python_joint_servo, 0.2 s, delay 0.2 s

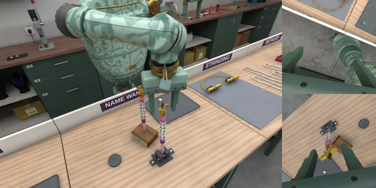R joints 107 21 -111 51 -102 102 26, 619 -221 260, 0 0 -100, -51 -86 0, 53. L joints 21 133 -1 131 161 -92 56, 283 350 395, 0 0 -100, 0 -100 0, 110. Torso joints 376. Base. Camera 858 -472 564, -65 48 -59, 63 78 -7
right.servo_j([1.870, 0.361, -1.945, 0.881, -1.777, 1.774, 0.455])
right.gripper.move(0.053)
left.servo_j([0.371, 2.321, -0.010, 2.283, 2.807, -1.603, 0.986])
left.gripper.move(0.110)
torso.move(0.376)
base.move(0.000, 0.000, 0.000)

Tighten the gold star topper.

right.servo_j([1.881, 0.358, -1.975, 0.883, -1.743, 1.752, -0.434])
